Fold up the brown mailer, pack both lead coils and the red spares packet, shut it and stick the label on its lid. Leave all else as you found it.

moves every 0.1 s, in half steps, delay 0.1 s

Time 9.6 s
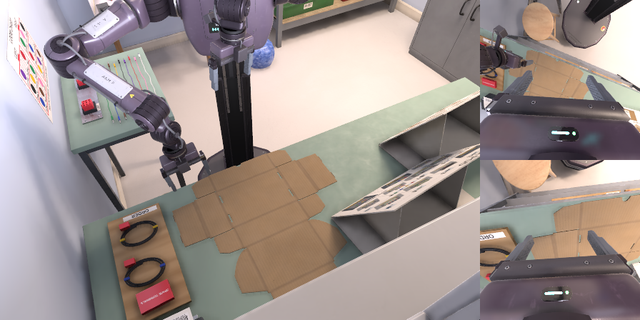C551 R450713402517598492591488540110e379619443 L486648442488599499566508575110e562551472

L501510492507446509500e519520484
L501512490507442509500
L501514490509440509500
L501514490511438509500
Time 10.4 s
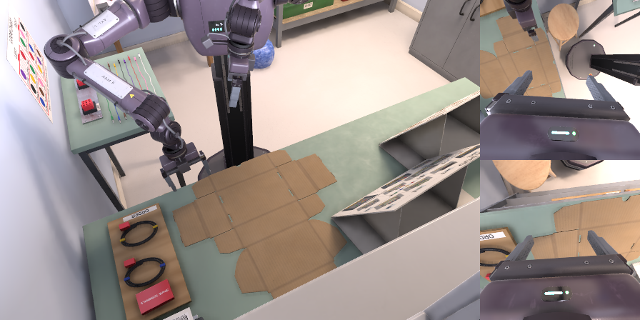C551 R450713402517598492591488540110e379619443 L487655436475597496474497597110e572563464

L509520487517426511500
L509522487519424510500
L511524489519422510500
L513524489521422510500
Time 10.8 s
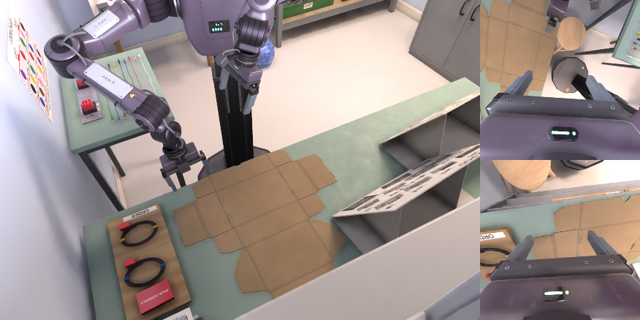C551 R450713402517598492591488540110e379619443 L488660433470595494426481564110e578572461

L515526491521420510500
L517528490521420510500
L519528490523420510500
L521530490523418510500
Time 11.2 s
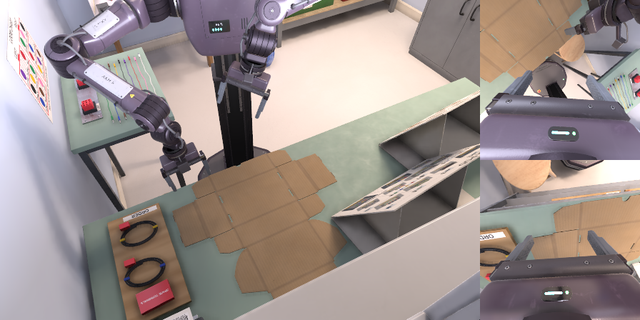C551 R450713402517598492591488540110e378619443 L492666430467594491406468506110e583581459

L521532492523418510500
L524532494525420510500
L526532496525420510500
L526534498523420508500
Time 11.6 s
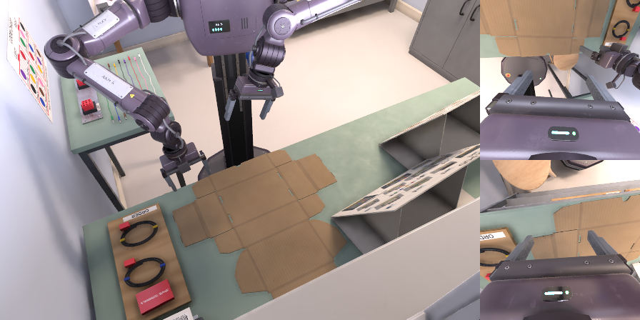C551 R450713402517598492591488540110e378619443 L496673428467594488420465451110e588590459

L528534500523420508500
L530534499523420508500
L530536501523422508500e521546506
L530536503523424508500
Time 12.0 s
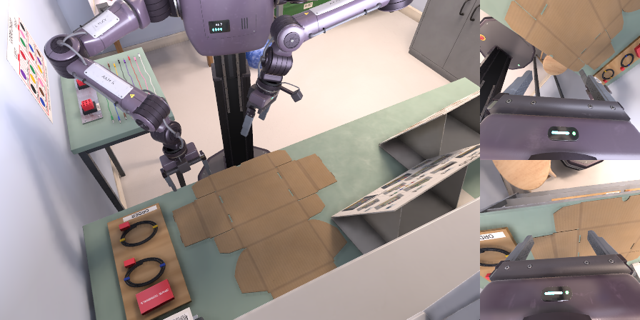C551 R450713402517598492591488540110e378619443 L503682427469594485474476406110e593599461

L531536505521426506500
L531534507519428506500
L531534509519430506500
L531532511519432506500
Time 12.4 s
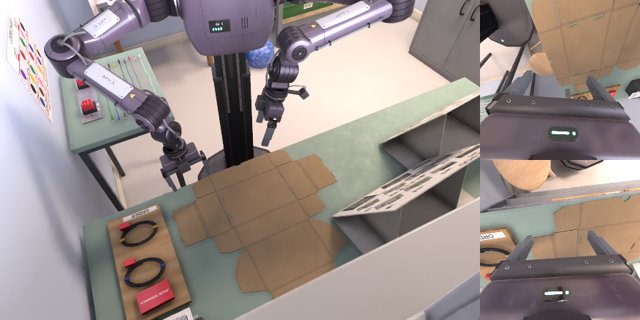C551 R450713402517598492591488540110e379619443 L510690428473595483530492405110e596606464

L531530511516434505500
L531530513514436505500
L531530515514440505500e512530517
L529528516514442503500e511532513
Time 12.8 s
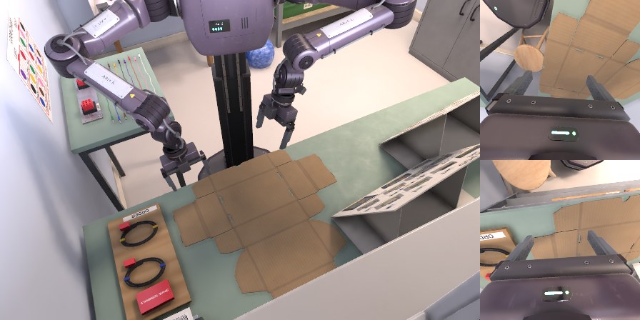C551 R450713402517598492591488540110e378620443 L516696430477596483568503427110e600612467

L527526514512444503500e507524511
L527524514510448501500e509518511
L527524516508452501500
L523522514508456501500
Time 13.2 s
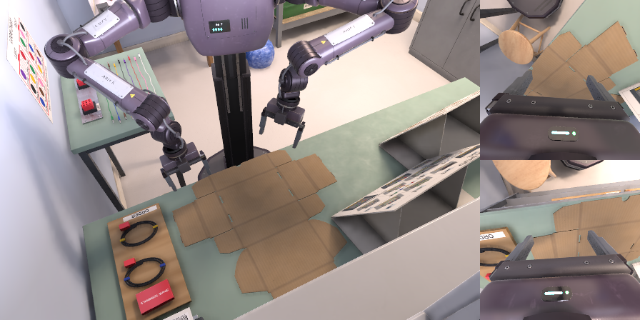C551 R450713402517598492591488540110e379619443 L523703433483597483593510466110e602617470

L521520516508460501500
L521516514506462501500
L519514514504466502500
L517514513504470500500
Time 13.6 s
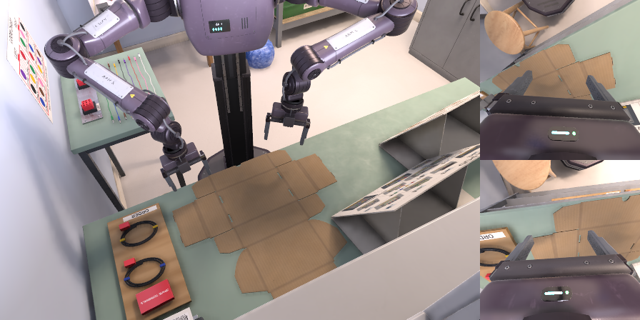C551 R450713402517598492591488540110e379619443 L527707436487598483599512492110e603619473

L515512513504474500500
L513510509504478500500
L511508509502482500500
L509506507502486500500
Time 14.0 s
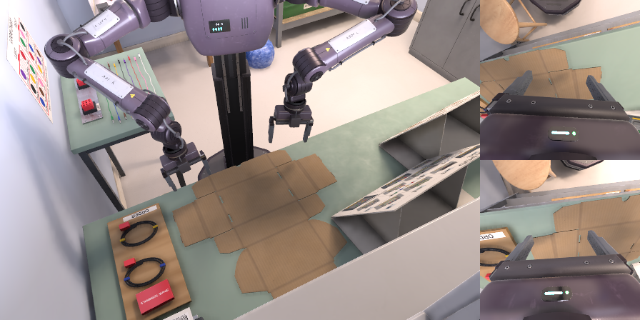C551 R450713402517598492591488540110e379619443 L530710438490598484599512512110e604621475

L505504506502490500500
L502500504500494500500
L502500504
hold
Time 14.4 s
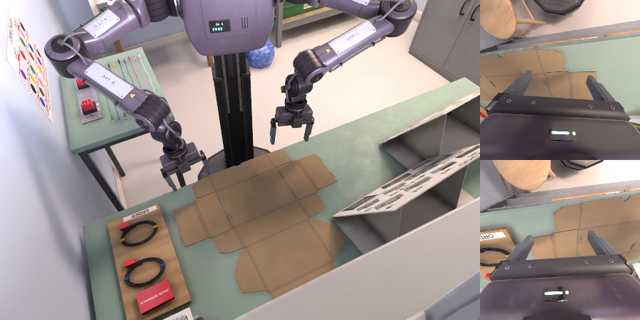C551 R450713402517598492591488540110e379619443 L531711439491598484598512518110e604621475

hold
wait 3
L500496504
hold
L500498502
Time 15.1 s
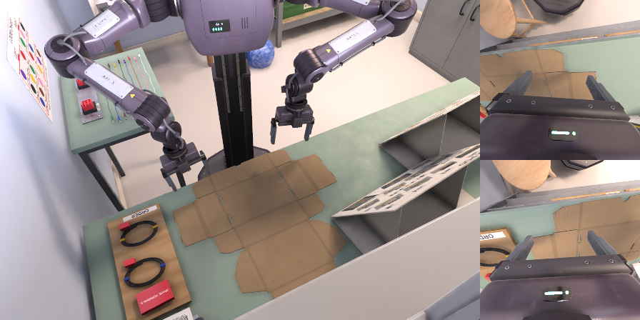C551 R450713402517598492591488540110e379619443 L532710439491598484598512518110e604621475

hold
hold
R500504502500500500460 L500508502500496500460
R498510502500500500460 L500514502500494500460
R498514502500500500460 L500516502500494500460
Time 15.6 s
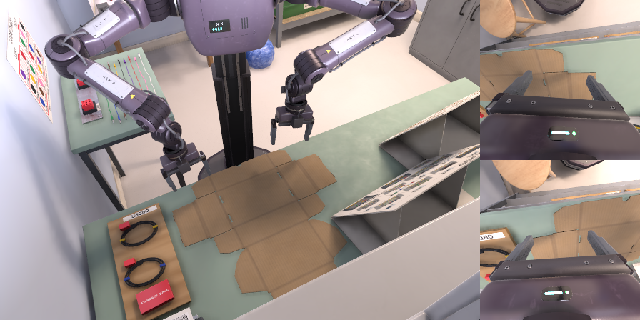C551 R450714402517598492591488540110e379620443 L532712439491598484597512520109e604622475

R500514502 L498516502500496500500
R500512502500500500460 L498518502500496500460
R498512500500500500460 L500518502500494500460
R498512500498500500460 L500516502500494500460
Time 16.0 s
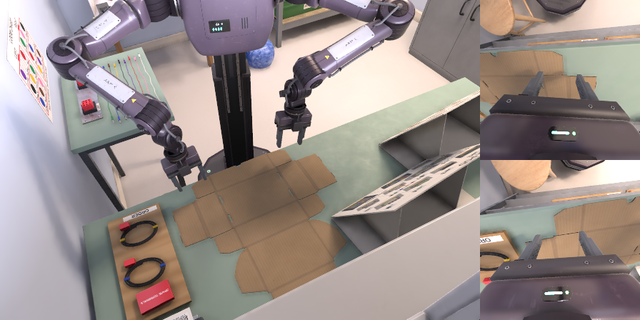C551 R450718402517598493591488540061e379621443 L532716439492598484596512524051e603624475

R500512502498500500465 L500514502500496500500
R500512502 L500516502498496500500
R498512502 L500516502498494500500
R498514502 L500516502500494500500
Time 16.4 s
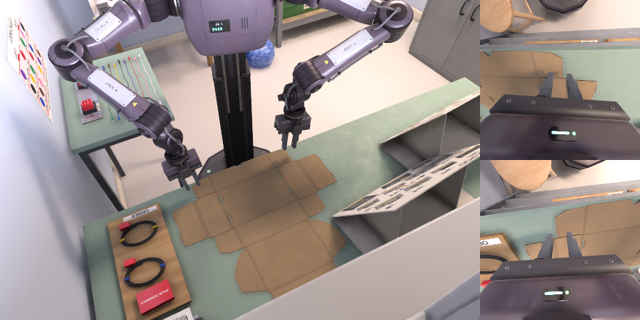C551 R450721402517598492591488540026e380623443 L532720439493598483595512528026e603626475

R498514502 L500516500500494500500
R498512500 L500518502500494502500
R500512500 L500518502500496502500
R502516504 L498518502500496500500
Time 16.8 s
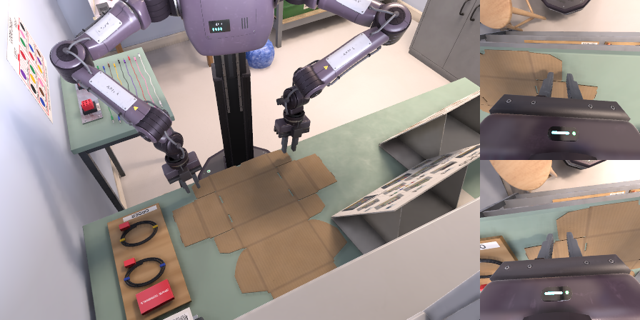C551 R449724401517598492591488540026e380624442 L532725439493598483594513532026e602628475

R502520504 L496518500500494500500
R502518504 L498518500
R502514502 L498516500
R500508502 L498510502
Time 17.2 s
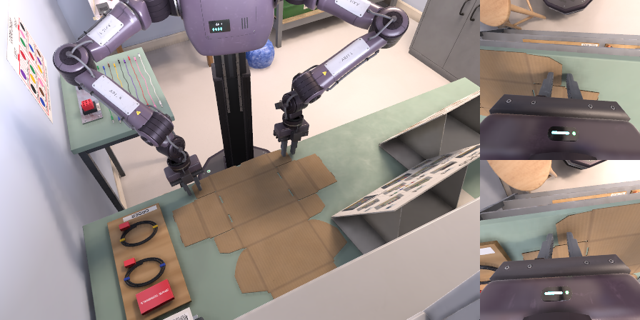C551 R450728402517598492591488540026e381626442 L531728438493598483593512535026e601630474

L500502502
R500500502
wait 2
R500502502 L500504502
R500504502 L500506502
R500506502
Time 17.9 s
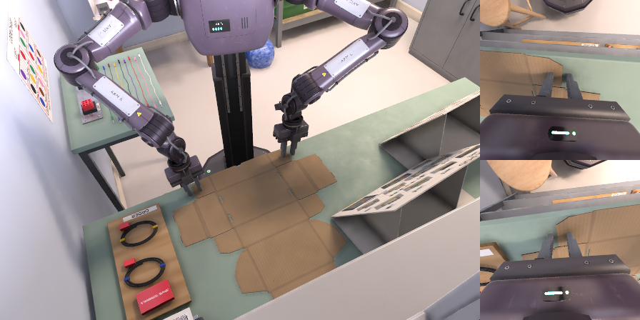C551 R450729402516598492591488540026e382626442 L531728438493598483593512535026e601630474

hold
L500508502
hold
R502504502 L498506502
R506502505 L492504499
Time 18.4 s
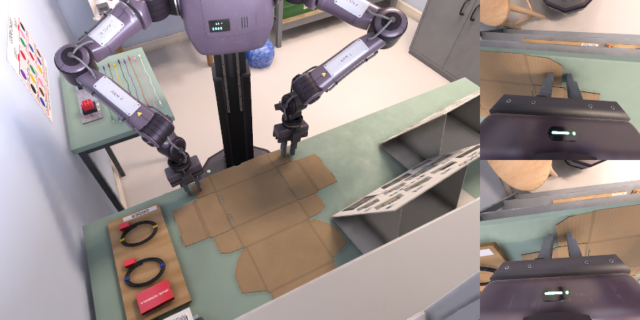C551 R450729402516598491591489540026e382626442 L531728438494598483593512535026e601631473

R511500507 L486500495
R515498509 L482500496
R513498509 L488500497
R507498509500502498500 L494500497498502502500
